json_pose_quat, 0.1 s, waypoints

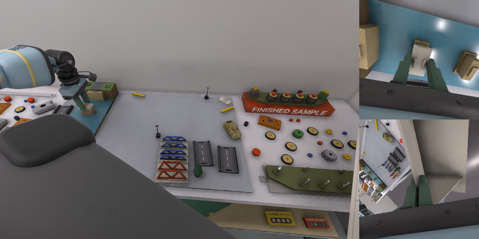R 479 -366 1256, 6 51 -86, -7 -86 -51, 3. L 366 698 922, 2 1 -100, -88 -48 -2, 30. Base. Head 33 46. Camera 127 42 1404, 58 38 -72, 54 -84 0
{"right": {"position": [0.479, -0.366, 1.256], "rotation": [0.265, -0.963, 0.043, -0.017], "gripper": 0.003}, "left": {"position": [0.366, 0.698, 0.922], "rotation": [0.007, -0.859, 0.512, -0.007], "gripper": 0.030}, "base": [0.000, 0.000, 0.000], "head": [0.576, 0.803]}

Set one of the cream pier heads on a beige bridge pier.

{"right": {"position": [0.480, -0.364, 1.257], "rotation": [0.266, -0.963, 0.043, -0.017]}, "left": {"position": [0.366, 0.698, 0.914], "rotation": [0.005, -0.859, 0.513, -0.005], "gripper": 0.025}, "head": [0.567, 0.803]}
